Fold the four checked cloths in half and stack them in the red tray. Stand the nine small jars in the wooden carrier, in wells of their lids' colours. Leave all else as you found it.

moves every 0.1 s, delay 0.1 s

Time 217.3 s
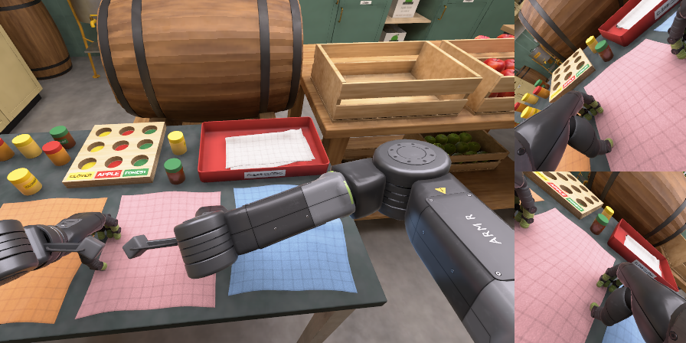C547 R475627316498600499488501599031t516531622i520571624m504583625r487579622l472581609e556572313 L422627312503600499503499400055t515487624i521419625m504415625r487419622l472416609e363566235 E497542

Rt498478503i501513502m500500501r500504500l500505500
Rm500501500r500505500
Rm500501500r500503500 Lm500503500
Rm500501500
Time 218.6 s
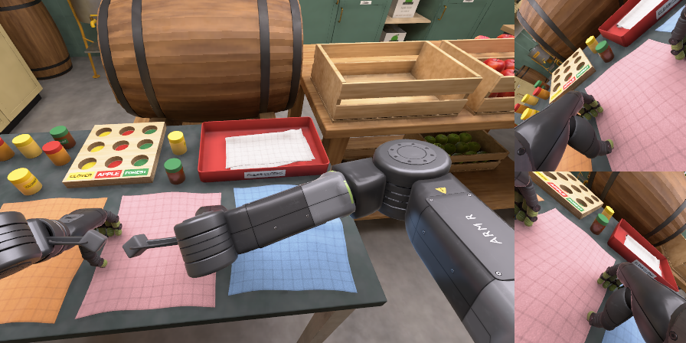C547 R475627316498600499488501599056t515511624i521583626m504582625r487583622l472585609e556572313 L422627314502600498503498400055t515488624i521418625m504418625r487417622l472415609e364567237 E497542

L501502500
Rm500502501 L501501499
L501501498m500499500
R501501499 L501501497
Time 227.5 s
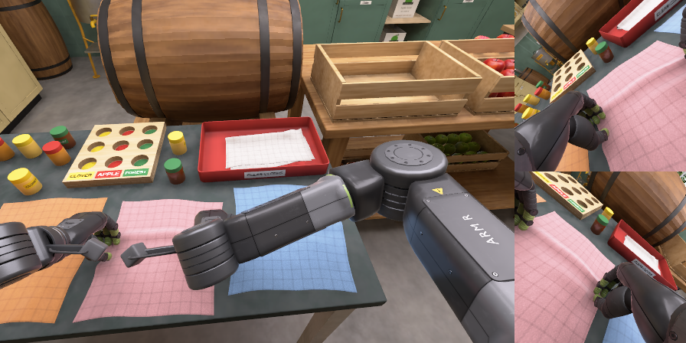C547 R475627314497600501488498599000t516542622i521556625m504558625r487554622l472556609e555572313 L422627313502600502503502400018t515468624i521434626m504437625r487436622l472435610e363567235 E497542

Rt499497501m500499500r500499500l500499500 Lm500497501
Rt499496502 Li500497501
R501502499t499495502 L500502500
Ri500501500r500499500 L500503500t501506501i500501500
R501503499l500499500 L500504500
R501504499t499494502 Lt500506501i500501500m500500501
Li500502499
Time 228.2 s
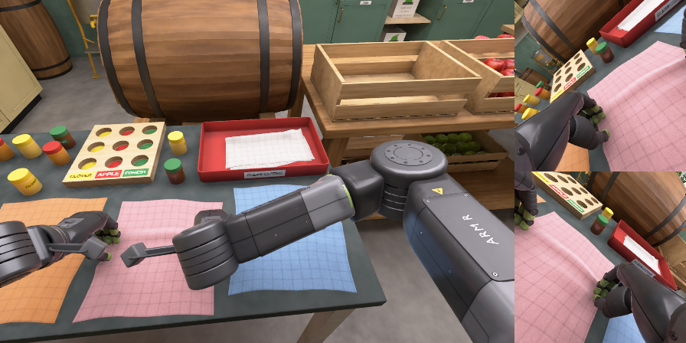C547 R475627314497600502488498599000t516542622i521557625m504558625r487552622l472554609e555572313 L422627314502600502503502400020t515470625i521433626m504435626r487436622l472435610e363567236 E497542

L500504499i500502499m500500501
Li500502499m499500500
Li500502500m500500499
hold
R501503499 Li500501500
R501501499 L500502499m500501500
R501499499 L500499499
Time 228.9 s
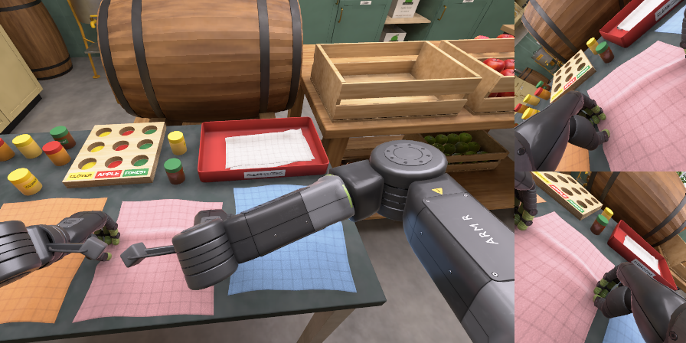C547 R475627314497600501488498599001t516542622i521557625m504558625r487552622l472554609e555572313 L422627314502600502503501400018t516470625i521437625m504436625r487436622l472435610e363567236 E497542

R501495499 L501496500
R501492499499500500500 L501492500499501500500
R501490499 L502489500t499502500
R501490499t500495500i500505500m500505500r500510500l500508500 L501489500t500497499
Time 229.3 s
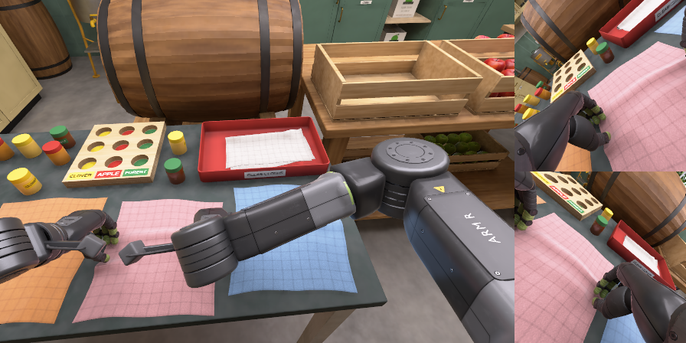C547 R475625314497600500489500599005t515536624i521557625m504558625r487552622l472554609e555571313 L422625313503600500503500400023t515475626i521437625m504437625r487436622l472435610e363566235 E497542

R501492500t500494500i500506500m500506500l500509500 L501491500t500495499
R501494500 L501494500
Ri500503501r500504500l500506500
L501498500
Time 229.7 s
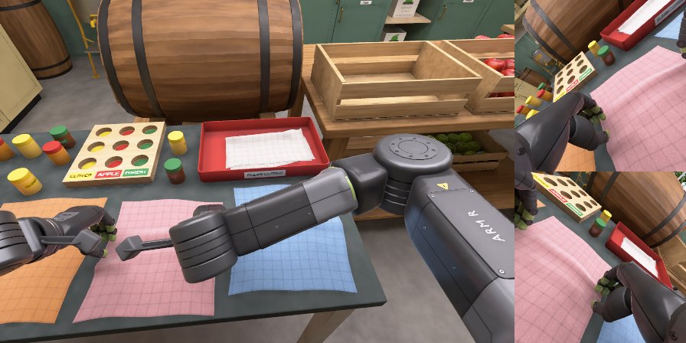C547 R475623314497600500488499599017t515531624i521562625m504563625r487562622l472563609e555570314 L422623313503600500503500400019t515470625i521437625m504437625r487436622l472435610e363565235 E497542

hold
hold
R500499501t500498500i500502499m500502500r500502500l501502500 L501500501t500501500i500498500m500499500r500498500l500498500
R500499502t500492500i500507499m500507500r500508500l501507500 L501500503t500507500i500493500m500493500r500493500l500493500
R500499503t500487500i500513500m500513500r500510500l501512500 L501499506t500512500i500487500m500487500r500488500l501489500
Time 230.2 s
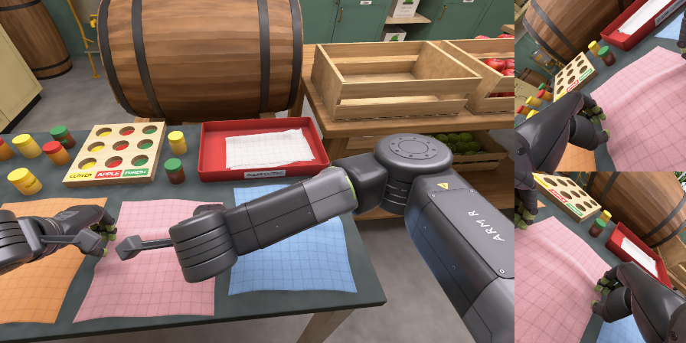C547 R475623314497600500488499599018t515530624i521564625m504564625r487564622l472566609e555570314 L422623314503600500503500400018t515470625i521437625m504437625r487436622l472434610e363566235 E497542

R501499504t500483500i500516500m500515500r500515500l500515500 L501499508t500516500i500484500m500486500r500488500l501487500
R501499504i500512500m500512500l500510500 L501499507t500513500i500487500m500487500r500489500l500487500
Rr500509500l500507499 L501499505i500493500r500492500
R501500501r500504500
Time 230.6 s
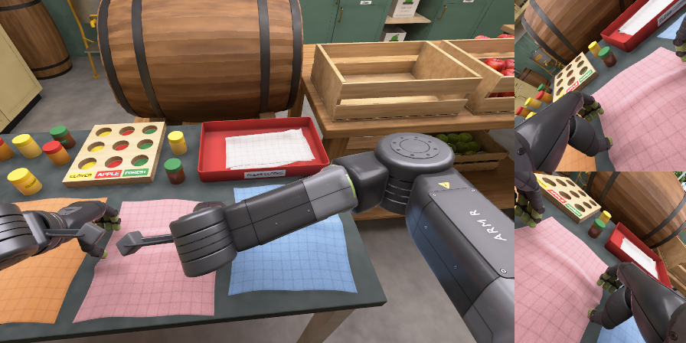C547 R475623315497600500488499599051t515514624i521580625m504580625r487579622l473582610e555569314 L422623316503600500503500400050t515486625i521420626m504421625r487422622l473419610e364568237 E497542

Rl500502500 Lm500499500
hold
R501499499 L501499500
hold
hold
